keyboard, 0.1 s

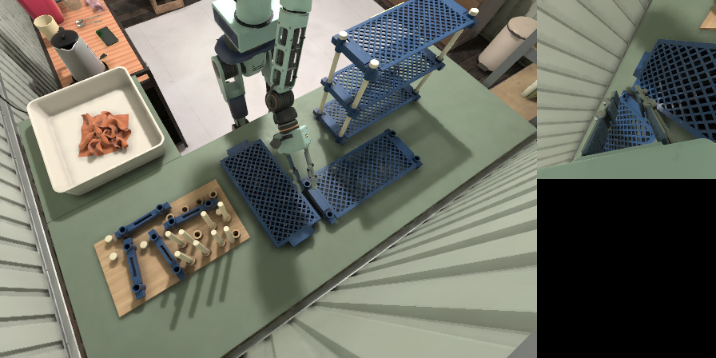R 136 800 345, 33 60 -73, -84 53 5, 35. Base. Camera 1738, 1 91 41, 100 -1 0

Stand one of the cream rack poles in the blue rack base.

> a15 r5 s3 i1 e1 j4
